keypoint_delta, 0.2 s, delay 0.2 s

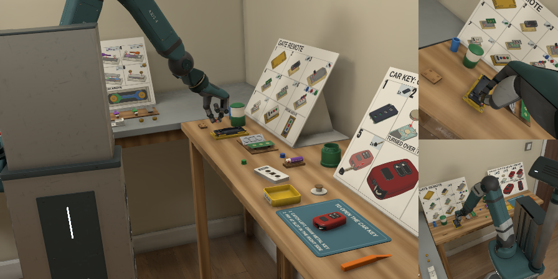R -7 450 1525, -4 99 15, 94 -1 34, 0, tips 16 36 124, 16 57 126, 6 44 68. Base. Camera 514, -2 32 95, 100 7 0

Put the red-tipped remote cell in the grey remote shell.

R498525494505497517506496514t501504499i501494498m500500500 B500500500
